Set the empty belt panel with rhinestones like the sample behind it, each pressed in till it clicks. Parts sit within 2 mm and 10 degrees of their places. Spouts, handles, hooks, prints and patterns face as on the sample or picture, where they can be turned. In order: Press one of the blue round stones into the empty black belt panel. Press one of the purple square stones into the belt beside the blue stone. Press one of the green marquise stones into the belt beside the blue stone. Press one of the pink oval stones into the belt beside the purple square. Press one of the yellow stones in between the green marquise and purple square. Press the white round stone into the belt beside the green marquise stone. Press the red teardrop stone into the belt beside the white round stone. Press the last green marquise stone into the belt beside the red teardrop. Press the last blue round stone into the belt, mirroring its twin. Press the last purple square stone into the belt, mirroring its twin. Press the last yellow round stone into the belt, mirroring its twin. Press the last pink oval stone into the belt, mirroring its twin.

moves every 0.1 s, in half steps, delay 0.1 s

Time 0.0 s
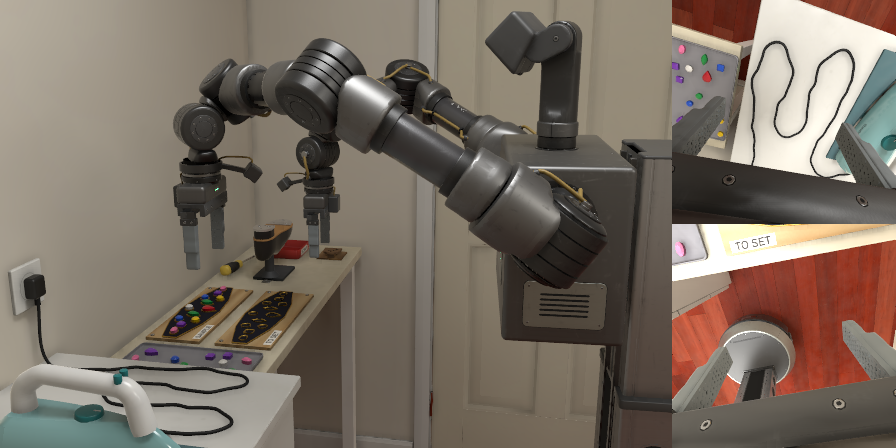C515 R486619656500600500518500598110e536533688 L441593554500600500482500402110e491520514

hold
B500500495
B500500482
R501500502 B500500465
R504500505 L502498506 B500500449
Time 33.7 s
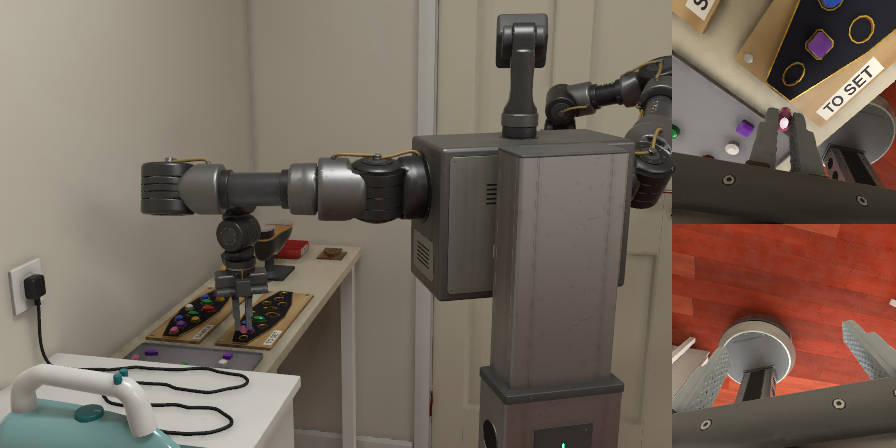C515 R634619720500600500598500519110e682533685 L442660643500600500599500516013e419570592

L496498531500536500500
L495500526500536500500
L496504521500536500500
L498508514500532500500
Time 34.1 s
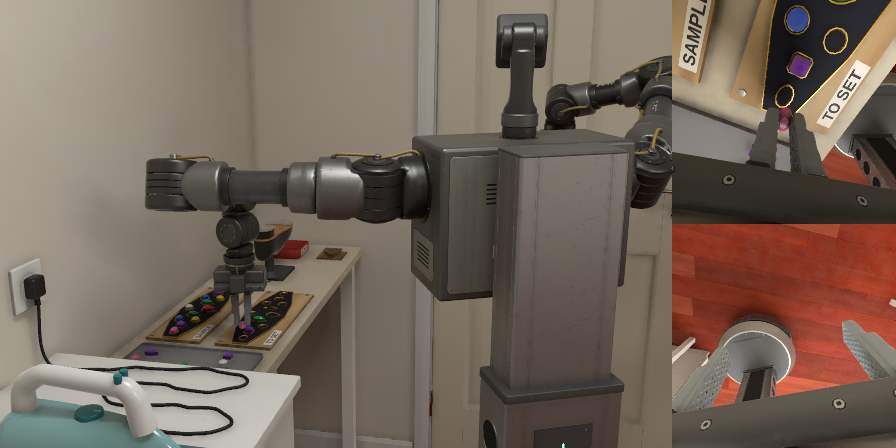C515 R634619720500600500598500519110e682533685 L442660648500600500600500493013e419570596

L499514508501526502500
L498514504501516502500
L498508501500506500500
hold
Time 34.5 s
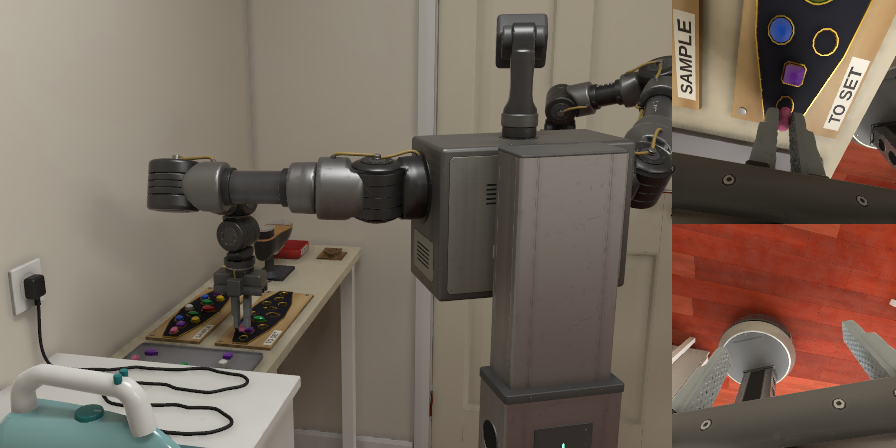C515 R634619720500600500598500519110e682533685 L441663650499600500597501476013e420571599

hold
hold
L503508500
L502518503500502500500
L501522502
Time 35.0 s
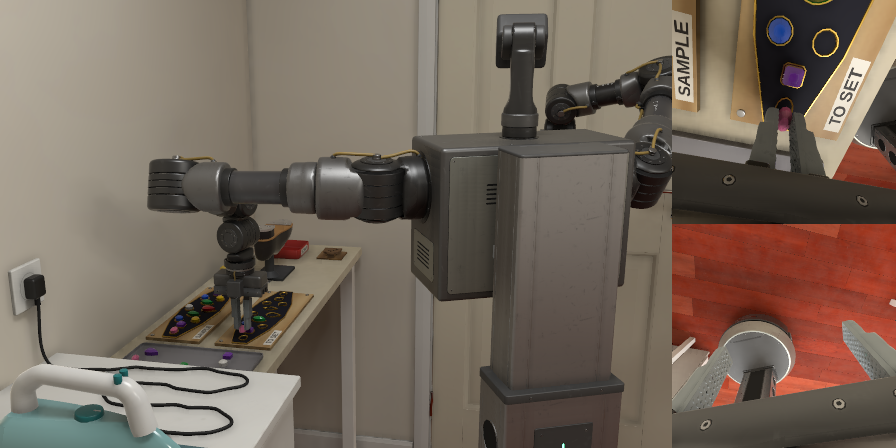C515 R634619720500600500598500519110e682533685 L441664650500600500597500476013e420571599

L500518500
L500516500
L500518500
L500520500
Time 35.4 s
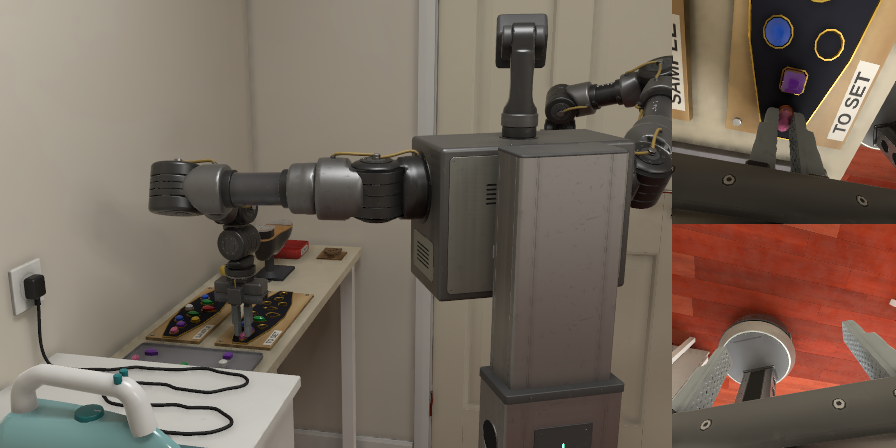C515 R634619720500600500598500519110e682533685 L441668651500600500597500475013e420573601

L500528500
hold
L500524500
L500510500
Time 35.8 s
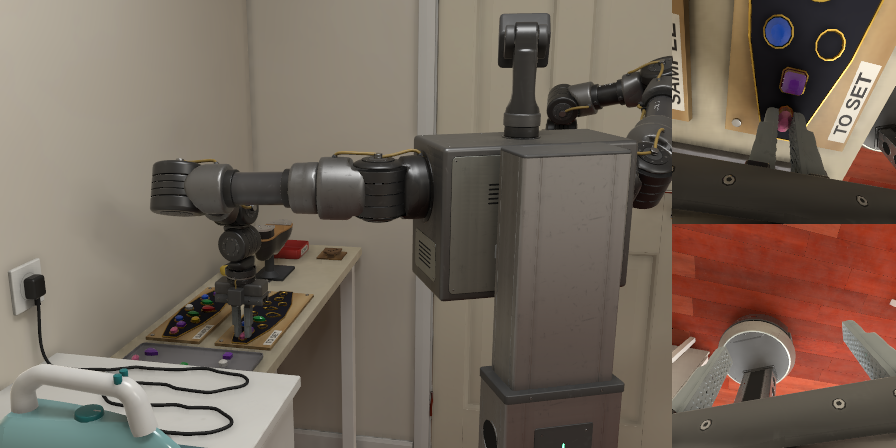C515 R635619719500600500598500519110e682533685 L441668651499600500597501476013e420573601

L500496500
L502494499
hold
hold
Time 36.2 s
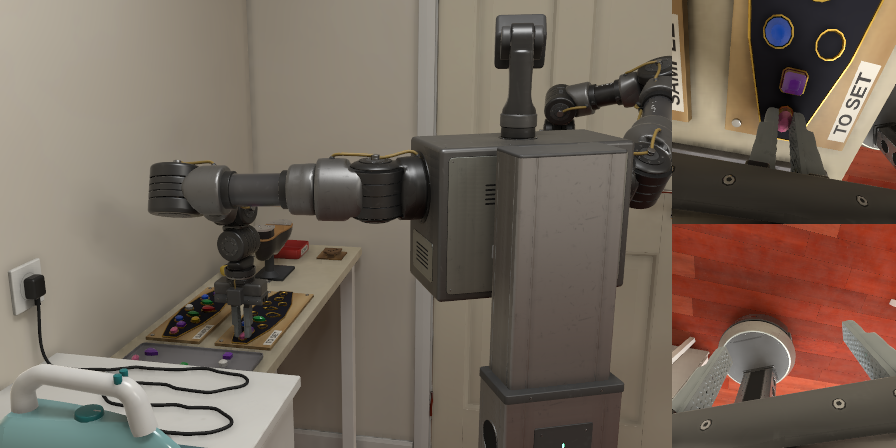C515 R634619720500600500598500519110e682533685 L441668651500600500597500475013e420573600

hold
L501494502500500500518
hold
hold
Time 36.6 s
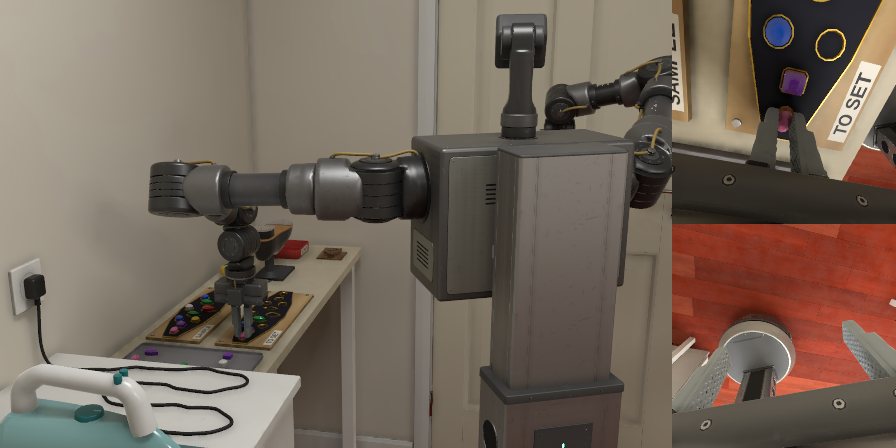C515 R634619720500600500598500519110e682533685 L441668651499600500597501476015e420573600

L502496499
L500498497
L499488498
L499474498
